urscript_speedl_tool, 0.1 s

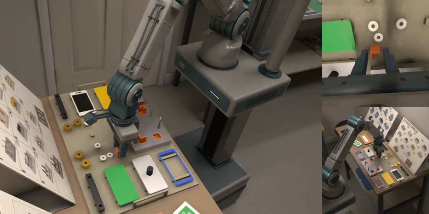R -21 709 600, 0 100 0, -46 0 89, 30. Base. Camera 746, 9 66 75, 99 -14 0

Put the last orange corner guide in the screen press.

speedl(in_tool([0.003, 0.000, 0.006, 0.00, 0.00, 0.00]), a=5)
rq_move(186)
set_base([0.000, 0.000, 0.00])
